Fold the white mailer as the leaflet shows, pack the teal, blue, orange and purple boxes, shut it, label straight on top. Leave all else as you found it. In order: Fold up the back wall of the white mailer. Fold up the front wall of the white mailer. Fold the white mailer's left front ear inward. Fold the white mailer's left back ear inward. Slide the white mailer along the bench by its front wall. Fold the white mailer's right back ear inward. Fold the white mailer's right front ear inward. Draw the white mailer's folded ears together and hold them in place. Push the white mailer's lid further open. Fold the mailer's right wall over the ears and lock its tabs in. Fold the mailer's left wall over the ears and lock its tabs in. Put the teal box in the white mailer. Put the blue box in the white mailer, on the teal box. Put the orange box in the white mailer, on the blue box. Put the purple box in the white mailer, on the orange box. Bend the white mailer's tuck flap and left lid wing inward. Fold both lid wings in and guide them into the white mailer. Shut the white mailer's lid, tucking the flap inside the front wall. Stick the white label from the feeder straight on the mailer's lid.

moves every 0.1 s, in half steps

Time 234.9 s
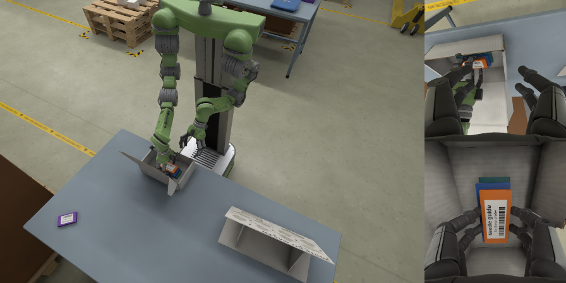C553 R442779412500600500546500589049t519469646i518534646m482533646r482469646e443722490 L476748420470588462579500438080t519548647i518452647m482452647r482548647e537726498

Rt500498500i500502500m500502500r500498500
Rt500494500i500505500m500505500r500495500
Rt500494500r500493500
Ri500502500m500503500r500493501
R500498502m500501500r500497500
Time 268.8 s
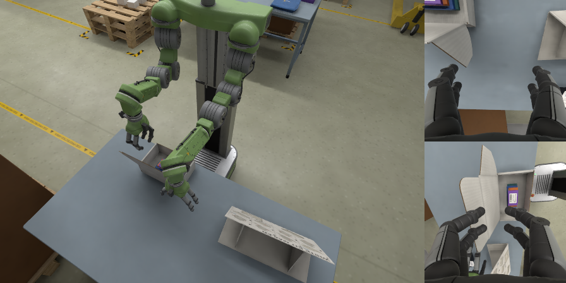C553 R426704399497600493550507586034t519475646i518525646m482524646r482476646e439674473 L469732347498600498589500454126t519574647i518426647m482426647r482574646e503677418

R469502421502488500500e477474418 L492502501498500500500
R465510425 L498500504
R476508458496500502500
R489502489 L500498504
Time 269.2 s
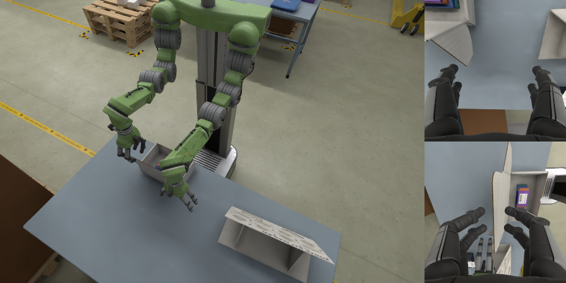C553 R420705384497600496545505589034t519475646i518525646m482524646r482476646e435668459 L468732346499600497589500454126t519574647i518426647m482426647r482574646e503678418

hold
hold
hold
hold
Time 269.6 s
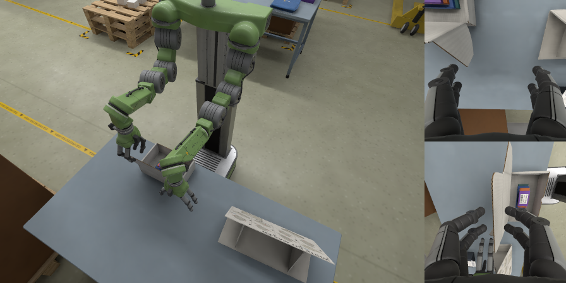C553 R420705385497600494545506589034t519475646i518525646m482524646r482476646e435670460 L468732347499600497589500454126t519574647i518426647m482426647r482574646e503678418

R500502502
hold
hold
L501496506
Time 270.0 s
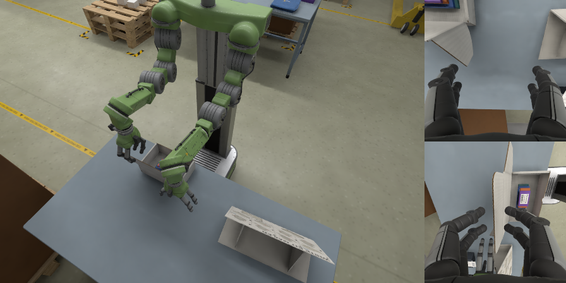C553 R420705384497600494545506589034t519475646i518525646m482524646r482476646e435670460 L468732347499600497589500454126t519574647i518426647m482426647r482574646e503678418

hold
hold
R500514502 L491498509
R500534502498500502500e500524504 L478500516
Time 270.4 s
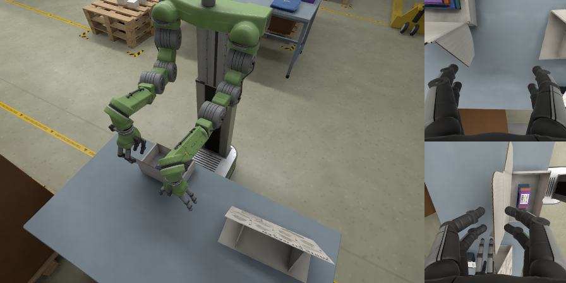C553 R420708384497600494545507589034t519475646i518525646m482524646r482476646e435671460 L466732348499600497589500454126t519574647i518426647m482426647r482574646e502678418

R502546504496500502500e501532512 L474500518
R501546506496500502500 L478498516
R499530506 L487496513
hold
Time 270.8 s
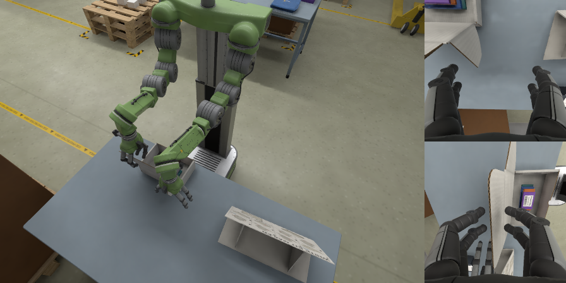C553 R420716385496600492545509589034t519475646i518525646m482524646r482476646e435677462 L462732350499600497589500454126t519574647i518426647m482426647r482574646e500678420

hold
R502498502
hold
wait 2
R500496504
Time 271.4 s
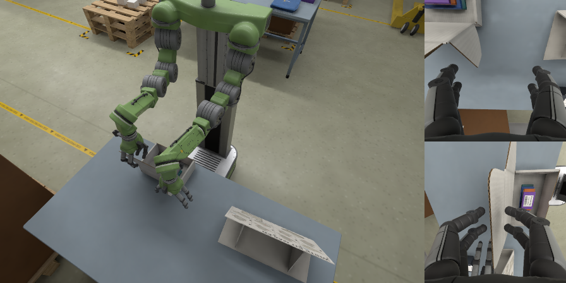C553 R420716384496600492545509589034t519475646i518525646m482524646r482476646e435678462 L462732350499600497589500454126t519574647i518426647m482426647r482574646e500678420

hold
hold
hold
Rt500504500i500497500m500497500r500503500
Rt500505500i500495500m500496500r500504500
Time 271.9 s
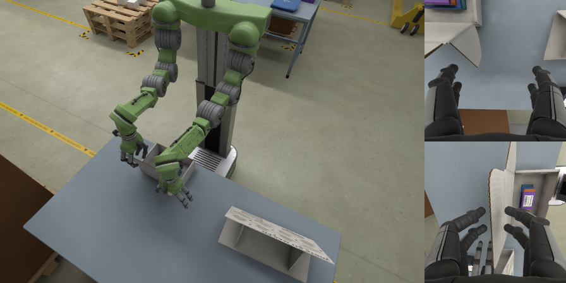C553 R420716384496600492545509589031t519477646i518524646m482523646r482477646e435677462 L462732350499600497589500454126t519574647i518426647m482426647r482574646e500678420

Rm500496500
Rt500505500i500495500m500496500r500504500
Rt500505500i500495500m500496500r500504500
Rm500496500r500504500
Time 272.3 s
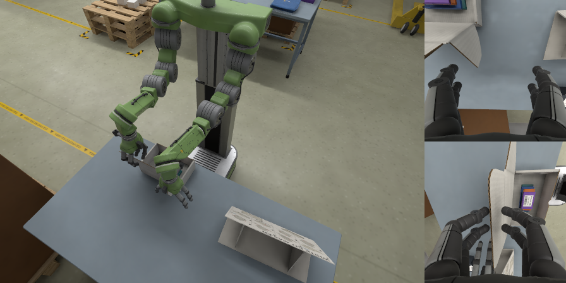C553 R420716385496600492545509589021t519482646i518519646m482519646r482481646e435677462 L462732350499600497589500454126t519574647i518426647m482426647r482574646e500678420

Rt500505500i500495500m500496500r500504500
Rt500504500i500495500m500496500r500504500
Rt500504500i500495500m500496500r500504500
Rt500505500i500495500m500496500r500504500
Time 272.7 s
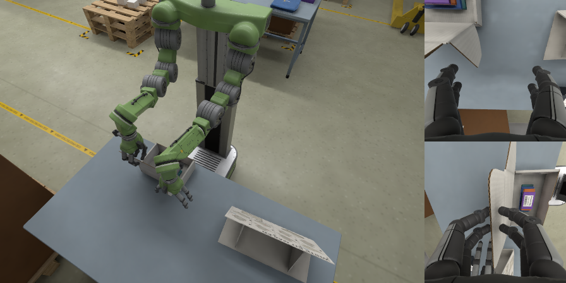C553 R420716385496600492545509589010t519488646i518513646m482515646r482485646e435677462 L462732350499600497589500454126t519574647i518426647m482426647r482574646e500678420

Ri500495500m500496500r500504500
Rt500504500i500495500m500496500r500504500
Rt500505500i500495500m500496500r500504500
Rt500499500i500500499m500496500r500504500
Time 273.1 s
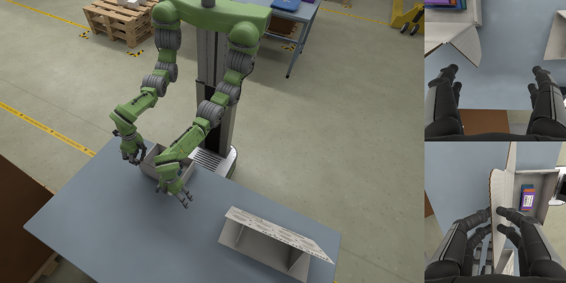C553 R420715385496600492545509589002t519492647i518509647m482510646r482490646e435677462 L462732350499600497589500454126t519574647i518426647m482426647r482574646e500678420

Ri500500499m500496500r500504500
Rt500499499m500500501r500505500
Rt500507498i500492498m500495498r500505498
Rt500512495i500485494m500487493r500512493
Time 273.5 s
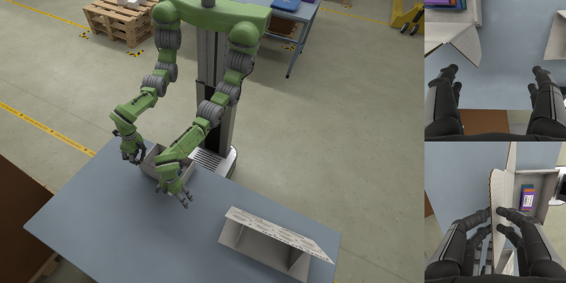C553 R420715384496600492545509589001t519492646i518508646m482509647r482492647e435677462 L462732350499600497589500454126t519574647i518426647m482426647r482574646e500678420

Rt500516493i500479490m500480489r500519489
Rt500514493
Rm500482491r500518491
Rm500483491
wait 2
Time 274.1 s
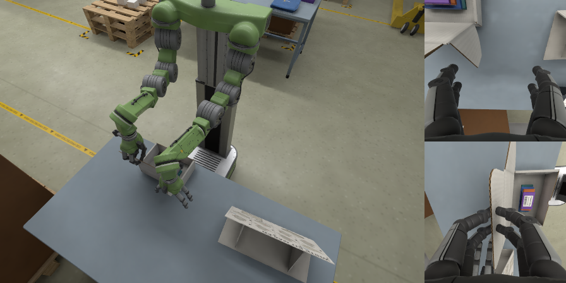C553 R420716385496600492545509589000t519493646i518507646m482507646r482493646e436677462 L462732350499600497589500454126t519574647i518426647m482426647r482574646e500678420

L500522504
L500546504
L502556504
L504552504
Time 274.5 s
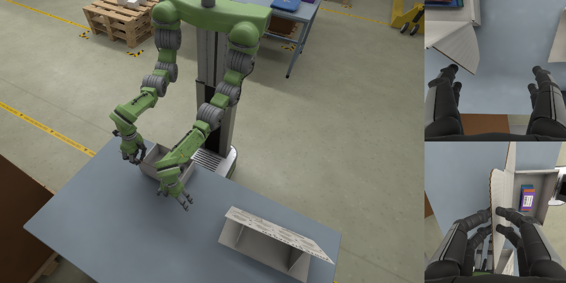C553 R420716385495600492545509589000t519493646i518507646m482507646r482493646e435677462 L462742350499600497589500454126t519574647i518426647m482426647r482574646e500682420

L514544505
L524530506
L537516507
R502498504498500500500 L549504508
